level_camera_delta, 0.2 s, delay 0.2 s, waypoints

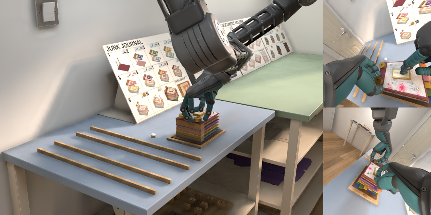R 154 418 1268, -8 99 -13, -58 -16 -80, 0, tips 33 78 95, 29 110 121, 5 40 64, -10 38 59. L 112 407 1133, 1 100 1, 100 -1 4, 30, tips 15 -24 124, 24 -69 125, 6 -69 125, -10 -40 66. Base. Camera 496, 0 32 95, 100 0 0

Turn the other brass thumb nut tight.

R501503501502501499500t500500500i500493502r500499500 L500500501499455501501t500501500i500499500r500500500 B500500500
